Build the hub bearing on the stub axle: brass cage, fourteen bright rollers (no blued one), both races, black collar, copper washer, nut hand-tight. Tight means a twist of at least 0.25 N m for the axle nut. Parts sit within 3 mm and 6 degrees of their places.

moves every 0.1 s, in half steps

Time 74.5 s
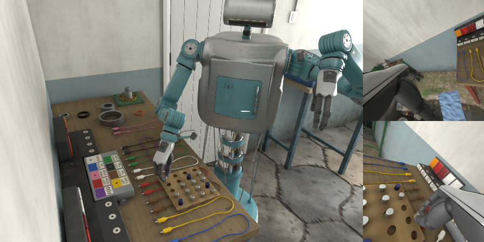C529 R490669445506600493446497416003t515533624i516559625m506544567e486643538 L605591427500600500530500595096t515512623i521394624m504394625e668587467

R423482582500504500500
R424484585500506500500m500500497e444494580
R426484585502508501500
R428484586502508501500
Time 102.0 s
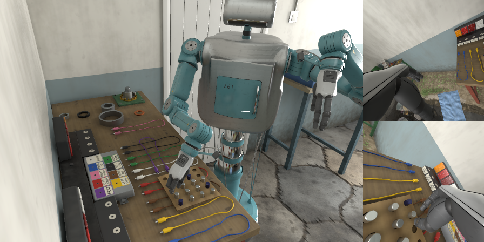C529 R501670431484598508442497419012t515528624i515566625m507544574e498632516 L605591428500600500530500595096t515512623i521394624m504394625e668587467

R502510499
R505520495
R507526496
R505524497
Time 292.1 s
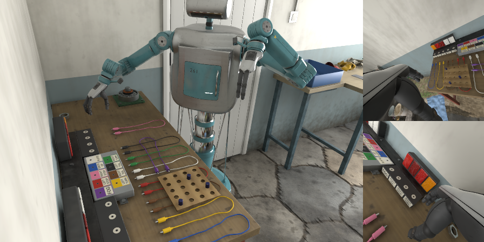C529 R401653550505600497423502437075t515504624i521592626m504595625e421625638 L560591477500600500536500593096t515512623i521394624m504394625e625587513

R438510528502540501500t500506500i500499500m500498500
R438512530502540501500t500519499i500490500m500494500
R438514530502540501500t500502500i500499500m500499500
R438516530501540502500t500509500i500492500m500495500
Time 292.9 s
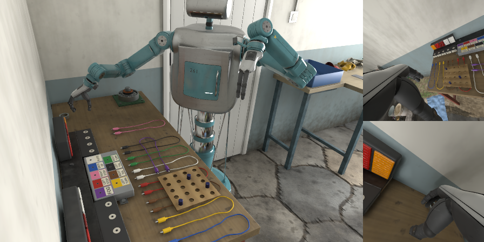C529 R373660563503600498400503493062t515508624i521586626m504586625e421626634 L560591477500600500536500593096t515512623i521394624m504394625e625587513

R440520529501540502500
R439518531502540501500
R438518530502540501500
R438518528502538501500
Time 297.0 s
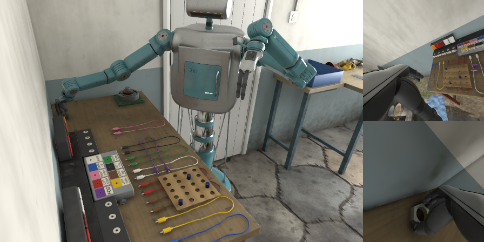C529 R341679579501600500420500560044t515517624i521576625m504576625e419621608 L560591477500600500536500593096t515512623i521394624m504394625e625587513

hold
hold
R500488500
R500476500
R501462504
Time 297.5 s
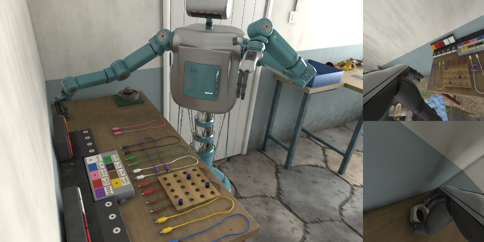C529 R341675579501600500420500560044t515517624i521576625m504576626e419621609 L560591477500600500536500593096t515512623i521394624m504394625e625587513

R503456511498502499500
R509474534e493504554
R515494556
R515504556
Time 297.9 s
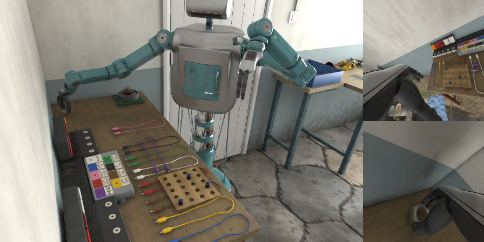C529 R343671587501600500420501560044t515517624i521576625m504576626e418622620 L560591477500600500536500593096t515512623i521394624m504394625e625587513

R510504540
R505504518
hold
hold
hold
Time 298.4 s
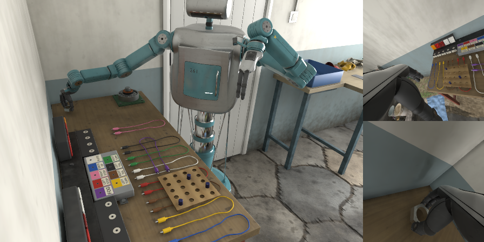C529 R344672591501600499420501561044t515517624i521576625m504576626e419623625 L560591477500600500536500593096t515512623i521394624m504394625e625587513

B501503500
B502512500
B504525500
B506538500
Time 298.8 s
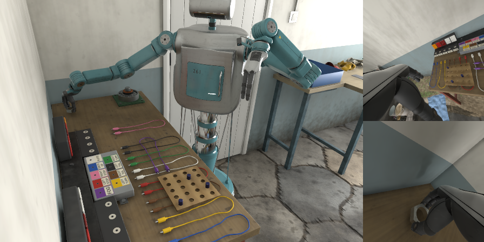C529 R350672587501600499420501561044t515517624i521576625m504576626e423623623 L566591474500600500536500593096t515512623i521394624m504394625e630587510

B508548500
R502496499 B509555500
B510559500
B510560500
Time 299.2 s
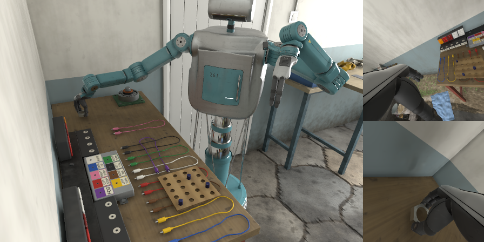C529 R372672574501600499420501561044t515517624i521576625m504576626e444623611 L588591461500600500536500593096t515512623i521394624m504394625e650587498

B510558500
B509553501
B508546501
B506536500
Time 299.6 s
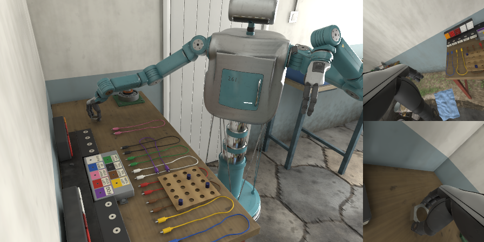C529 R392671562501600500420501560044t515517624i521576625m504576626e464623598 L608591449500600500536500593096t515512623i521394624m504394625e672587485

B504524500
B502511500
hold
hold
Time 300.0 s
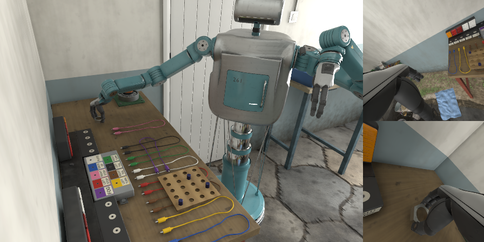C529 R396672560501600500420501560044t515517624i521576625m504576626e470623595 L612591446500600500536500593096t515512623i521394624m504394625e677587482

hold
hold
hold
hold
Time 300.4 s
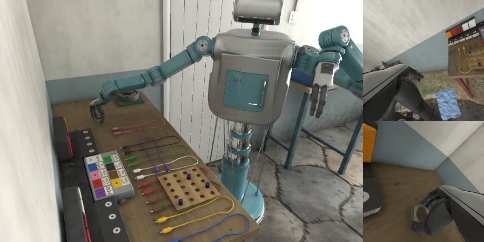C529 R396672560501600500420501560044t515517624i521576625m504576626e470623595 L612591446500600500536500593096t515512623i521394624m504394625e677587482

R503490511500496500500t501528493
R508482525500490500500
R515476552500480500500
R520476576500470500500
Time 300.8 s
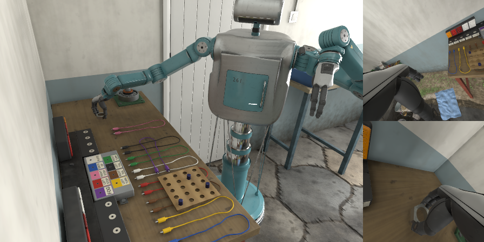C529 R398668568501600500414501552044t515517624i521576625m504576626e471623604 L612591446500600500536500593096t515512623i521394624m504394625e677587482

R525474590500464500500
R528476593501462498500
R527476597501462498500
R526474601500462500500
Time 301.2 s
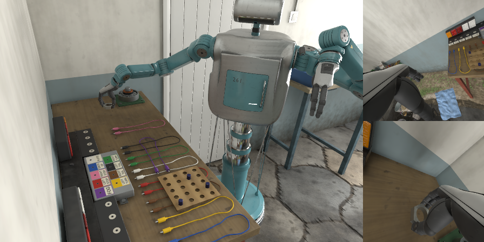C529 R404663587501600499403501525044t515517624i521576625m504576626e479622629 L612591446500600500536500593096t515512623i521394624m504394625e677587482

R527472603500460500500
R527472603500460500500
R526472601502462501500
R526474601502462501500
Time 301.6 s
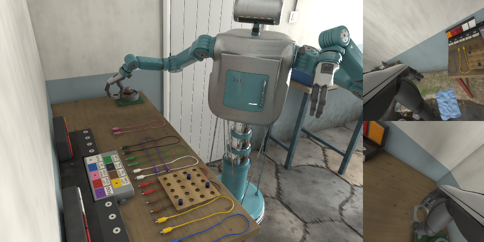C529 R409658606501600499400501500044t515517624i521576625m504576626e494621645 L612591447500600500536500593096t515512623i521394624m504394625e677587482

R526476601501460498500
R528478601501460498500
R528482601502460501500e544494527
R527488597502460501500e536498518
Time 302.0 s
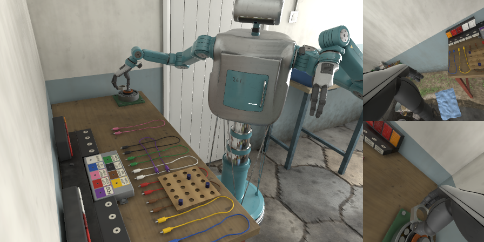C529 R416653630501600500405501468044t515517624i521576625m504576626e505618654 L612591447500600500536500593096t515512623i521394624m504394625e677587482

R526498586500464500500
R521504574500470500500
R513510549500480500500
R508514525502488499500
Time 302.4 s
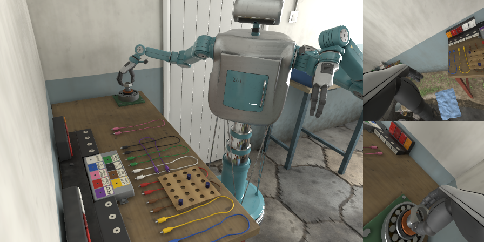C529 R420654644500600500413500450044t515517624i521576625m504576626e509616656 L612591447500600500536500593096t515512623i521394624m504394625e677587482

R502510509
hold
R500500500
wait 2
R501508498
